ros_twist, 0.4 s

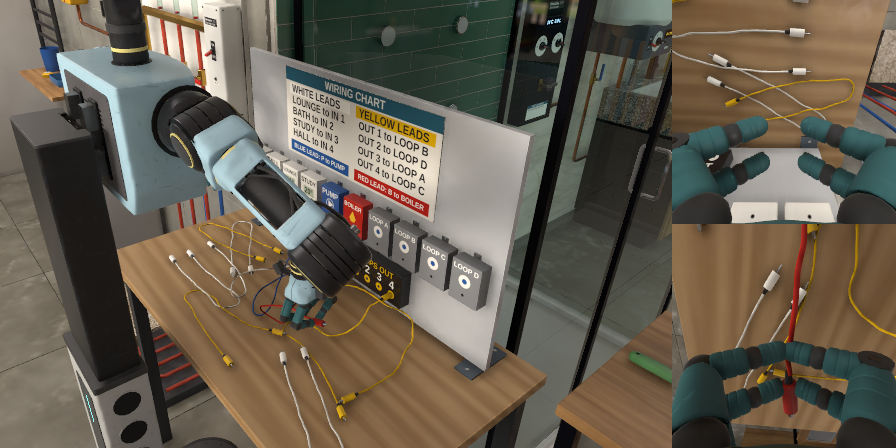R 249 -241 128, 1 -2 -100, 98 17 1, 0, tips 19 -4 108, 19 7 108, -19 16 107, -19 -7 107. L 353 337 203, 3 0 -100, 0 100 0, 24, tips 19 20 109, 19 -20 109, -19 -20 109, -19 20 109. Base. Camera -283 -987 884, 55 68 -49, 78 -63 1

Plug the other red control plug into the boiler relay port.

right_twist: {linear: {x: 0.155, y: 0.139, z: 0.059}, angular: {x: -0.02, y: 0.00, z: 1.18}}
right_gripper: {position: 0.000}
right_thumb: {thumb_x: 0.000, thumb_y: 0.000, thumb_z: 0.000}
right_index: {index_x: 0.000, index_y: 0.000, index_z: 0.000}
right_middle: {middle_x: 0.000, middle_y: 0.000, middle_z: 0.000}
right_ring: {ring_x: 0.000, ring_y: 0.000, ring_z: 0.000}
left_twist: {linear: {x: 0.000, y: 0.000, z: 0.000}, angular: {x: 0.00, y: 0.00, z: 0.00}}
left_gripper: {position: 0.024}
left_thumb: {thumb_x: 0.000, thumb_y: 0.000, thumb_z: 0.000}
left_index: {index_x: 0.000, index_y: 0.000, index_z: 0.000}
left_middle: {middle_x: 0.000, middle_y: 0.000, middle_z: 0.000}
left_ring: {ring_x: 0.000, ring_y: 0.000, ring_z: 0.000}
cmd_vel: {linear: {x: 0.000, y: 0.000}, angular: {z: 0.000}}
